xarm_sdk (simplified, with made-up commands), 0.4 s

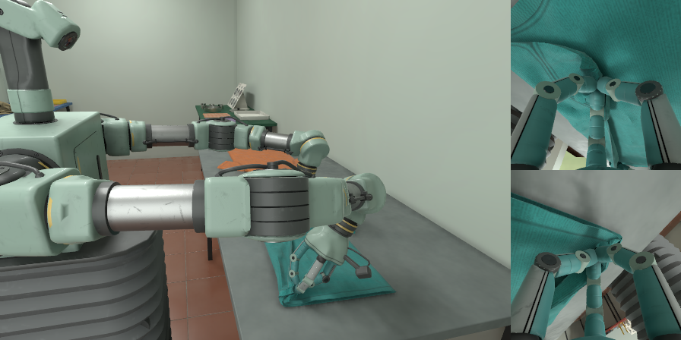R 517 -145 27, -50 1 -87, -87 0 50, 0, tips 0 -5 142, 7 2 143, -8 1 143. L 602 145 27, -22 0 -97, 97 -1 -22, 1, tips 0 10 143, 8 -3 142, -8 -3 142. Base. Camera 293 -645 473, 22 92 -32, 97 -23 2
right.set_servo_cartesian([516.8, -144.7, 27.4, 150.1, 0.1, -90.4])
right.set_gripper_position(0)
right.move_thumb(0.0, -4.9, 142.1)
right.move_index(7.3, 2.1, 143.3)
right.move_middle(-8.2, 1.5, 143.1)
left.set_servo_cartesian([602.1, 144.8, 27.1, -167.1, -0.2, 89.5])
left.set_gripper_position(9)
left.move_thumb(0.0, 10.0, 143.0)
left.move_index(7.6, -2.6, 142.4)
left.move_middle(-7.7, -2.6, 142.2)
base.move(0.0, 0.0, 0.0)

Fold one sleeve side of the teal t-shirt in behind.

right.set_servo_cartesian([516.2, -144.5, 27.1, 150.2, 0.1, -90.4])
right.set_gripper_position(101)
right.move_thumb(0.0, 9.9, 132.2)
right.move_index(-17.5, -9.9, 124.1)
right.move_middle(17.1, -9.6, 123.8)
left.set_servo_cartesian([601.0, 145.4, 27.7, -167.2, -0.2, 89.6])
left.set_gripper_position(69)
left.move_thumb(0.0, -6.6, 132.8)
left.move_index(-15.4, 8.6, 125.1)
left.move_middle(15.2, 8.4, 124.8)
base.move(0.0, -0.1, 0.0)
